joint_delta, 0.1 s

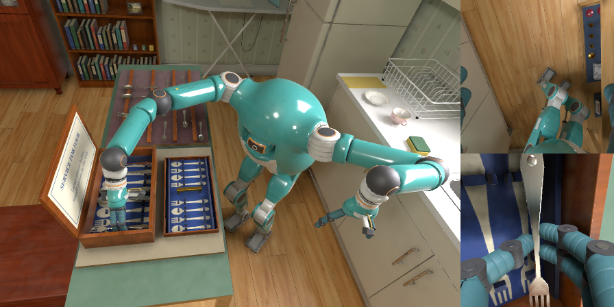R joints 120 44 -84 49 108 -65 -20, 743 -93 58, 29 32 -90, 58 69 43, 2, tips 0 -11 146, 12 9 146, -12 8 146. L joints 122 126 -68 120 -62 108 -28, 319 440 186, -1 0 -100, 57 -82 0, 126, tips 0 75 145, 12 -74 147, -12 -74 147. Torso joints 365. Base. Camera 897 403 914, -56 -40 -73, -66 74 10

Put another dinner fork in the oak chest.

R487499501506494512502498t500515493i500488495m500488494 L499500499500500499499500
